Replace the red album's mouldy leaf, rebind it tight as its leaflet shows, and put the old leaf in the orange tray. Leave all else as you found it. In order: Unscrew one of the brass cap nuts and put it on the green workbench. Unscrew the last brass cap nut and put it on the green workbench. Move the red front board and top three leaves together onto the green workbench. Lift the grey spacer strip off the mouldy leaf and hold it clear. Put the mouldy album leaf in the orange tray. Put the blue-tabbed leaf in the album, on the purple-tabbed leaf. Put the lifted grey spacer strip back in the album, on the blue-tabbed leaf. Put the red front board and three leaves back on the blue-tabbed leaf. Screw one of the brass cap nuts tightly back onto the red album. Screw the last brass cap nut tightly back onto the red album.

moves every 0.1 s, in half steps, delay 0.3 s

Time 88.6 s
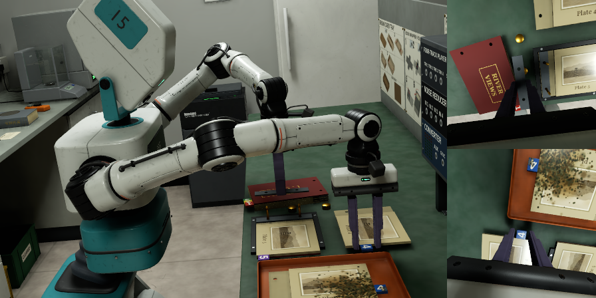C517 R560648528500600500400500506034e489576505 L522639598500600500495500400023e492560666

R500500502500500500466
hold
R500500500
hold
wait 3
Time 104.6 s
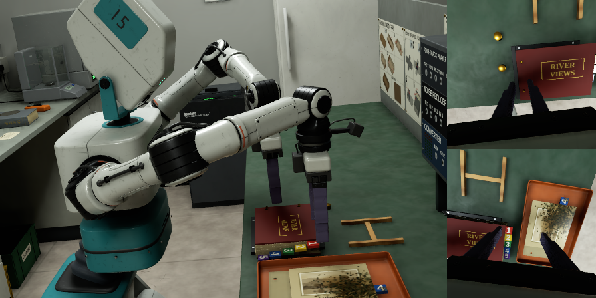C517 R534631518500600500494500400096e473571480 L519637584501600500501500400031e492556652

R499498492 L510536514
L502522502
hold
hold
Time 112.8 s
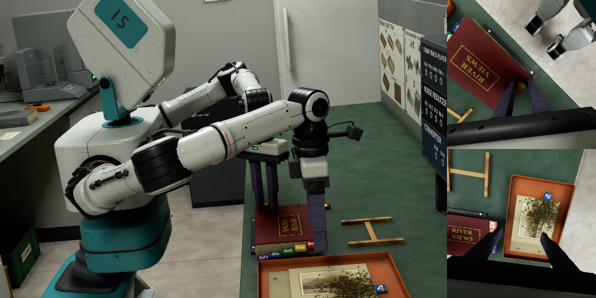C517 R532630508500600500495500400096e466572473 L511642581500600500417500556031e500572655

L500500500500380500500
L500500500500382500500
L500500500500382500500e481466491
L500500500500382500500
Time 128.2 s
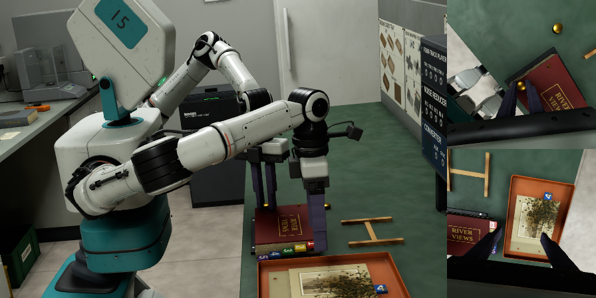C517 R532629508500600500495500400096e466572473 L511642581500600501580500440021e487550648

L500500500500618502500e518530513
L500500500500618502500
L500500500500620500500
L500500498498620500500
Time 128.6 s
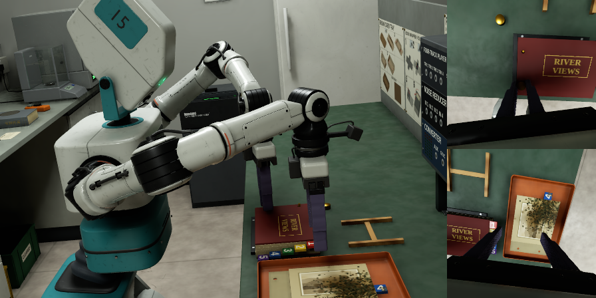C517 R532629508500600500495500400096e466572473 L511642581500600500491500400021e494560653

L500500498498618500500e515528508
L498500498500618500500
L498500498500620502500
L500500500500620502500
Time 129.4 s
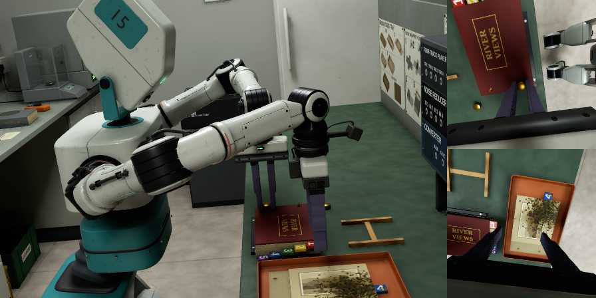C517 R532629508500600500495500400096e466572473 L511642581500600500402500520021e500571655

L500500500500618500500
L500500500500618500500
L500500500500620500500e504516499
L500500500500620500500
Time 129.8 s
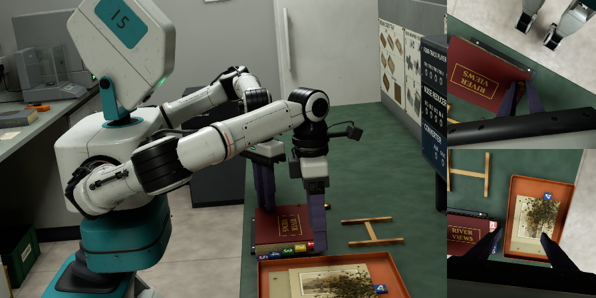C517 R532629508500600500495500400096e466572473 L511642581500600500455500589021e502576656

L500500500500620500500
L500500500500618500500
L500500500500610500510
L500500500500570500500
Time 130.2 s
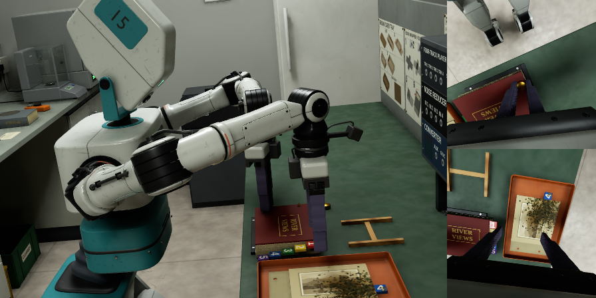C517 R532630508500600500494500400096e466572473 L511642581500600500542500591021e503581656

hold
L500500500500504500500
hold
hold
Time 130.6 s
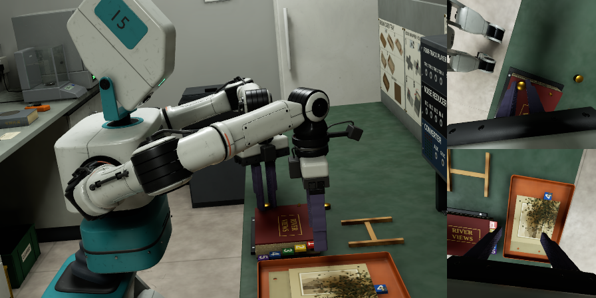C517 R532629508500600500495500400096e466572473 L511642581500600500592500539021e504584655

hold
hold
L500500500500450500500e498488500
L500500500500400500500
L500500500500382500500
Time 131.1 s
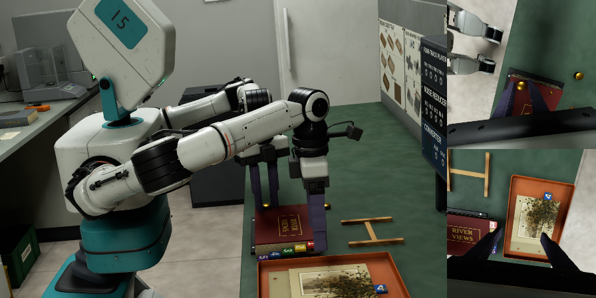C517 R532629508500600500495500400096e466572473 L511642581500600500593500537031e504585655

L500502502500380500500e494478501
L500500500500380500500
L500498500500382500500
L500500500500382502500
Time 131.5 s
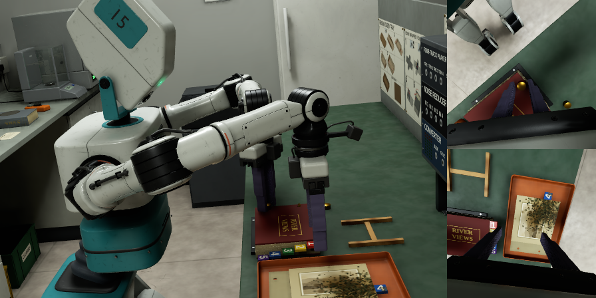C517 R532630508500600500495500400096e466572473 L511642581500600500547500588031e503582656

L500500500500380502500
L500500500500380500500e490472501
L498500500500382500500
L498500500500382500500
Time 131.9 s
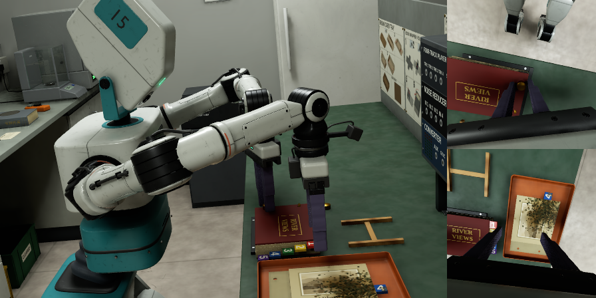C517 R532629508500600500495500400096e466572473 L511642581500600500450500586031e502577655

L500500500500380500500
L500500500500380500500
L500498500500382498500e486470496
L500500500500382498500
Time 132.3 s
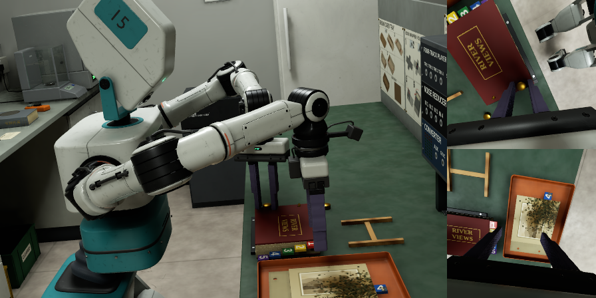C517 R532629508500600500495500400096e466572473 L511642581500600500403499525031e500572655

L500500500500380500500
L500500500500380500500
L500500498500382500500e483466492
L500500500500382500500
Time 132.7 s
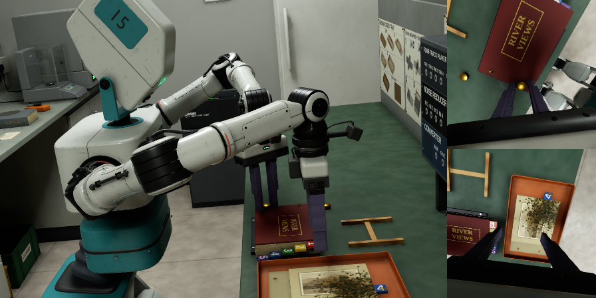C517 R532629508500600500495500400096e466572473 L511642581500600500420500440031e497566654

L500498500500382500500
L500500500500382500500
L500500500500380500500
L500500500500380500500e472462482
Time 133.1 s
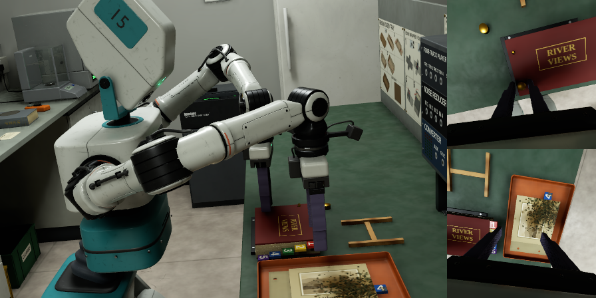C517 R532629508500600500495500400096e466572473 L511642581500600500497500400031e494560653

L500500500500382500500
L500500500500382500500
L500500500500390500469
L500498500500430500500
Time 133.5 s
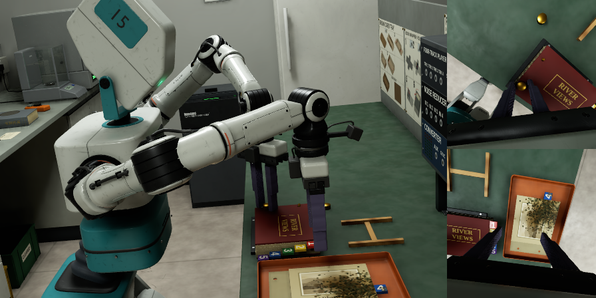C517 R532629508500600500495500400096e466572473 L511642581500600500577500436031e489553650

hold
hold
hold
hold
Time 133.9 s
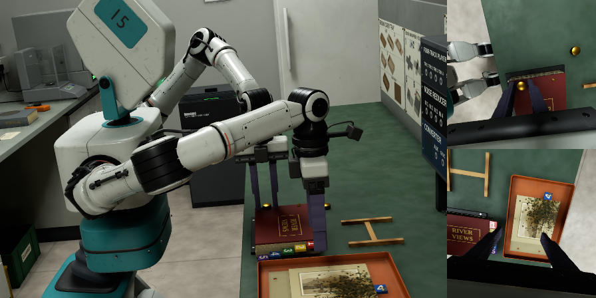C517 R532629508500600500495500400096e466572473 L511642581500600500600500495028e484547646

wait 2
L500502500500550500500
L500502500500600500500
L500502500500618500500
L500502500500618500500
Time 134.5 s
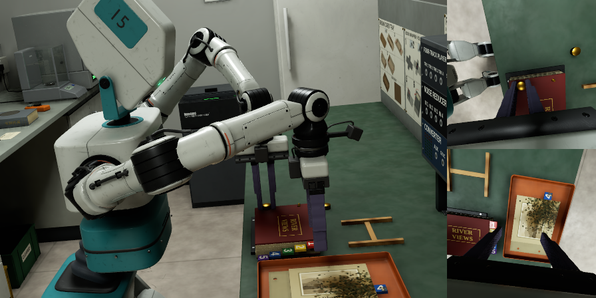C517 R532629508500600500495500400096e466572473 L511642581500600500599500490021e484546646

L500502500500618500500
L500502500500620500500
L500502500500620500500e520532513
L500502500500618500500
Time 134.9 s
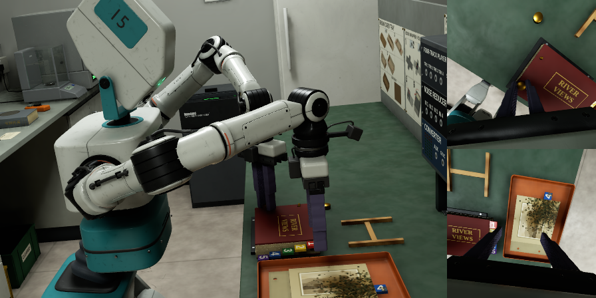C517 R532629508500600500495500400096e466572473 L511642581500600500556500417021e490553650

L500502500500618500500
L500502500500620502500
L500502500500620502500e515528506
L500502500500618500500
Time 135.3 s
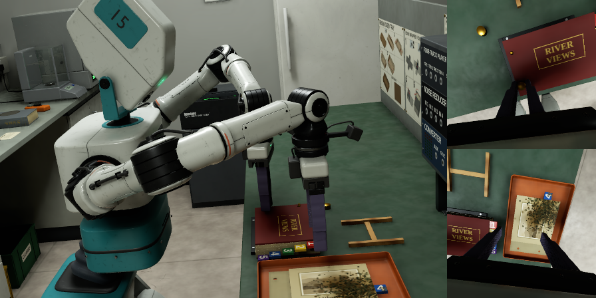C517 R532629508500600500495500400096e466572473 L511642581501600500470500405021e494560653

L500502500500618500500
L500502500500620500500
L500502500500620500500
L500502500500620500500
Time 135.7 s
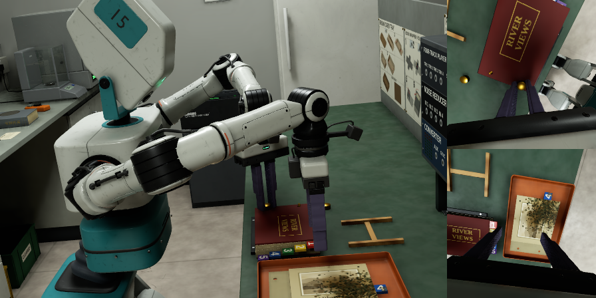C517 R532629508500600500495500400096e466572473 L511642581500600500407500464021e498567655

L500502500500620500500e508522501
L500500500500620500500
L500502500500618500500
L500502500500620500500
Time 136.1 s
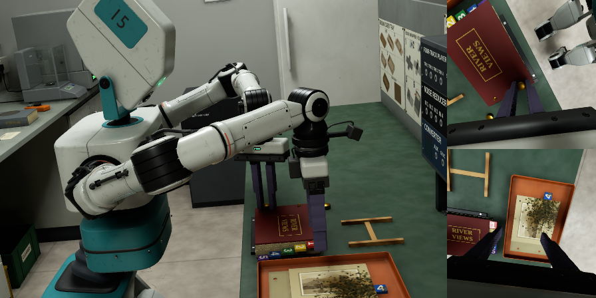C517 R532629508500600500495500400096e466572473 L511642581500600500414500551021e501573656

L500502500502620500500e505514497
L498502500502620500500
L498502500500620500500
L498502500500620500500
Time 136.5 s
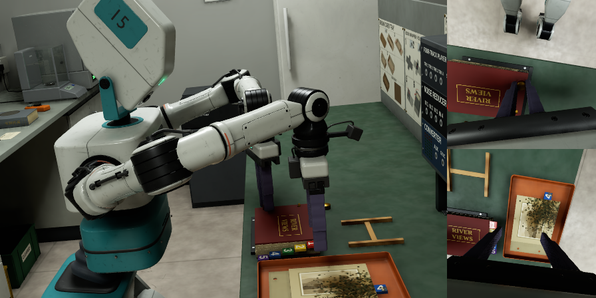C517 R532629508500600500495500400096e466572473 L511642581500600499486501599021e502578656

L500500500500620500500
L500500500502614500500
L500500498500572500500
hold
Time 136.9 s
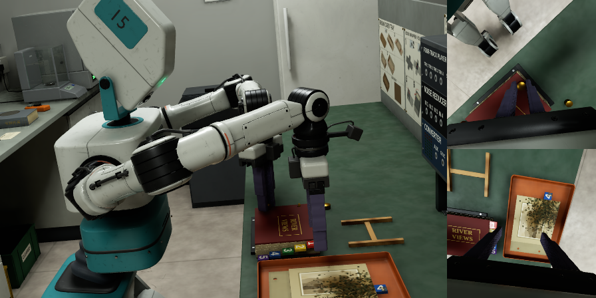C517 R532629508500600500495500400096e466572473 L511642581500600500569500573022e503582656

hold
hold
L500500500500502500510
hold
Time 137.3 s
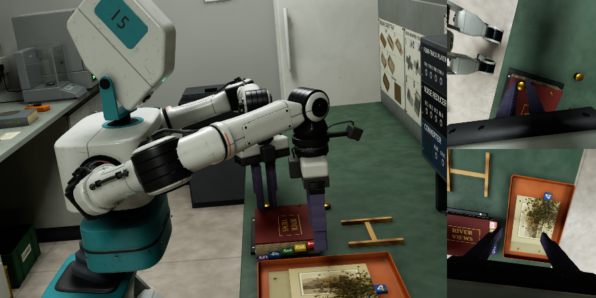C517 R532629508500600500495500400096e466572473 L511642581500600500593500538021e504585655

hold
L500500500500500500500
hold
hold
L500492500500498500500
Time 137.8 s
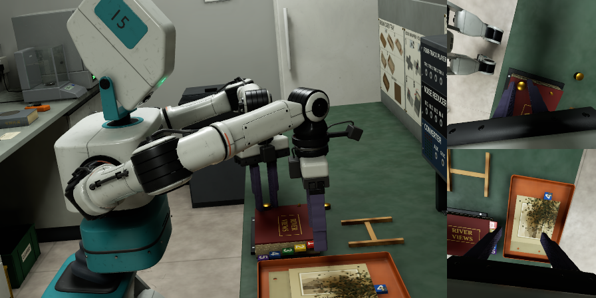C517 R532629508500600500495500400096e466572473 L511642581500600500593500537031e504585655

L502474500500496500500
L514470504500474500500e494476501
L531484510500436500500
L546496516500408500500
L550500517500400500500
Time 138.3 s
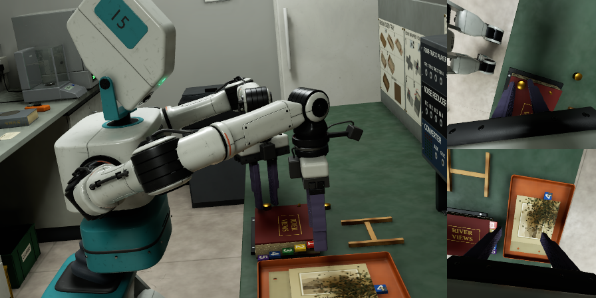C517 R532629508500600500495500400096e466572473 L512640581500600500592500539031e504584655

L550500517500398500500
L550500517500398500500
L552500517500398500500
L552500517500398498500e496486497
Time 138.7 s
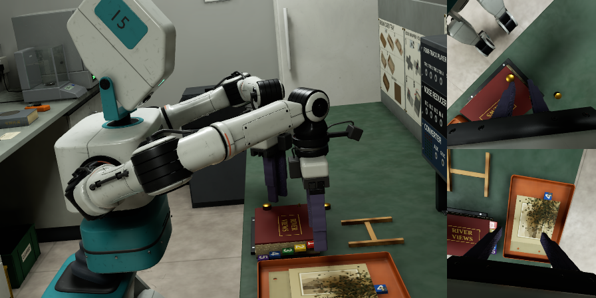C517 R532629508500600500495500400096e466572473 L521637584500600500545500589031e503580657

L550500515500398498500
L550500515500398500500
L550500517500398500500
L550500517500398498500
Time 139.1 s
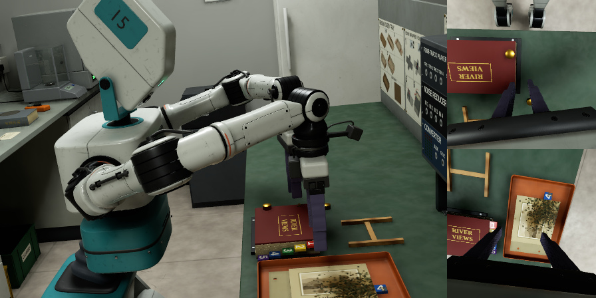C517 R532629508500600500495500400096e466572473 L533637588500600500470500595031e502578656

L550506517500400498500
L546520514500404498500
L535534511500428498500
L517538506500464498500
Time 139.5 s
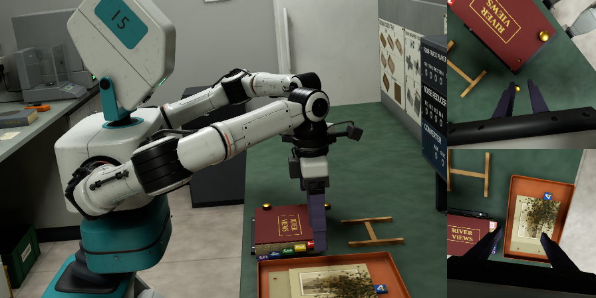C517 R532629508500600500495500400096e466572473 L542638591499600500417500555031e502578654

L506532503500490500500
hold
hold
hold
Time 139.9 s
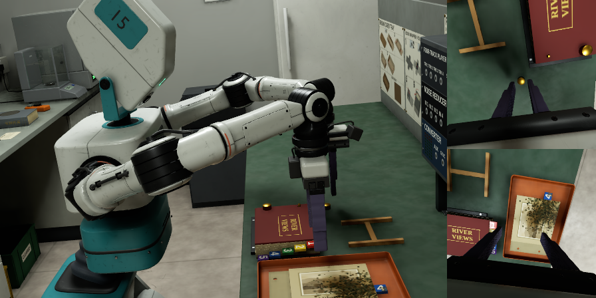C517 R532629508500600500495500400096e466572473 L550644594500600500400500506031e503581652

hold
L500514500
L500526500
L500528500
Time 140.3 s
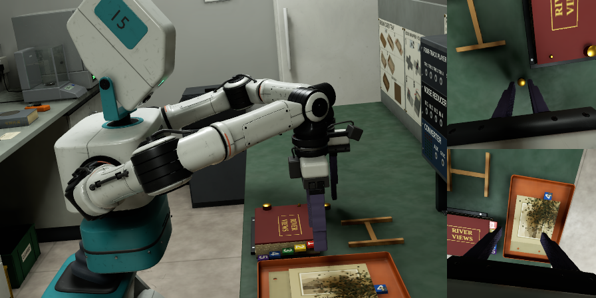C517 R532629508500600500495500400096e466572473 L550645594500600500400500506031e503582653

L500524500
L500514500
hold
hold
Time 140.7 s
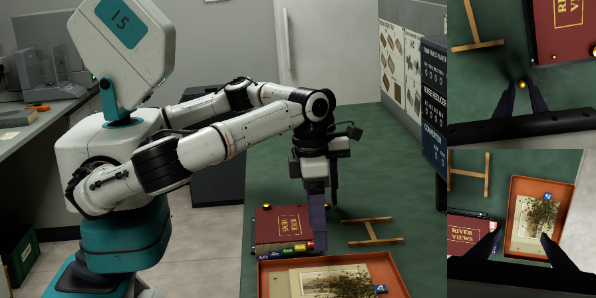C517 R532629508500600500495500400096e466572473 L550650594500600500400500506031e504584653

L500500500500500500469
hold
hold
hold
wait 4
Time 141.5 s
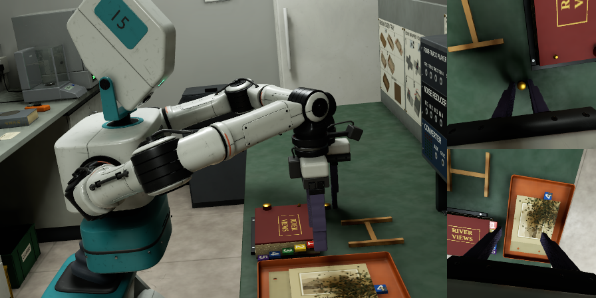C517 R532629508500600500495500400096e466572473 L550651594500600500400500506031e504585653

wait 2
L500480500
L498460498500496500500
L489440488500478500500e491462489
L481432477500456500500
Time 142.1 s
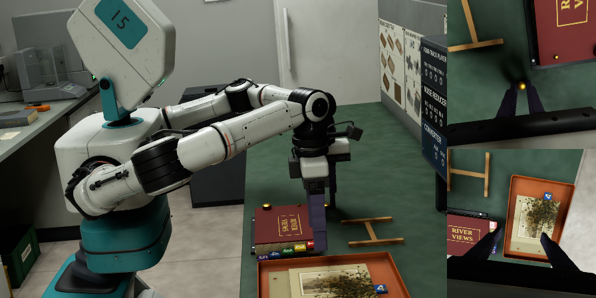C517 R532630508500600500495500400096e466572473 L550650594500600500400500506021e504584653

L471454464500426500500
L462486450500404500500
L459502446500396500500
L461502448500402500500
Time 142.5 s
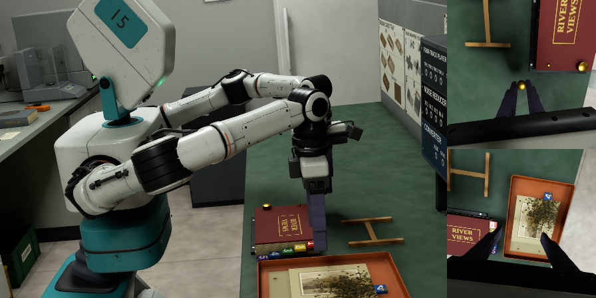C517 R532629508500600500495500400096e466572473 L547638590500600500402500481021e502578651

L469504461500424500500
L481506475500448500500
L489504488500474500500
L496502497
